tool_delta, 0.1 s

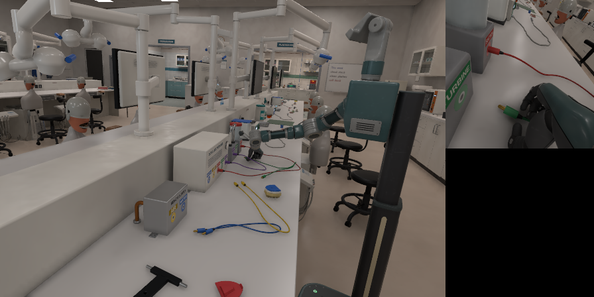R 206 528 1634, -24 96 16, 55 0 83, 14, tips 18 26 106, 17 67 107, 6 43 75, -10 40 66, -22 39 60. Base. Camera 1385, 2 27 96, 100 -6 0

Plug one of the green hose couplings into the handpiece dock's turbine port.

R500500501500500500501t500500500i500500500m500501499r500500500l500500500 B500500500
